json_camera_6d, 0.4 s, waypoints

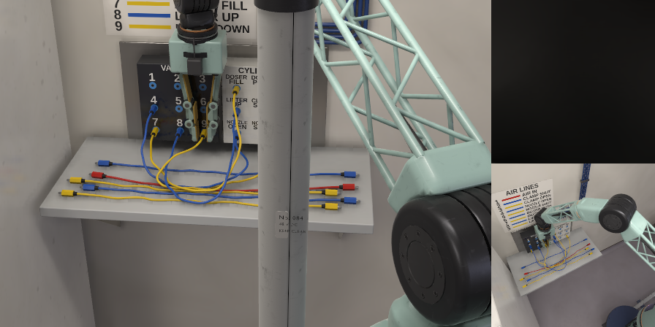R -102 -80 1793, 2 86 52, 99 5 -11, 22. Camera 856, -1 -88 -48
{"arm": {"position": [-0.102, -0.080, 1.793], "rotation": [0.117, -0.516, 0.849, 0.993, 0.046, -0.108], "gripper": 0.022}}

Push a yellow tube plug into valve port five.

{"arm": {"position": [-0.121, -0.148, 1.719], "rotation": [0.041, -0.519, 0.854, 0.999, 0.010, -0.042], "gripper": 0.022}}
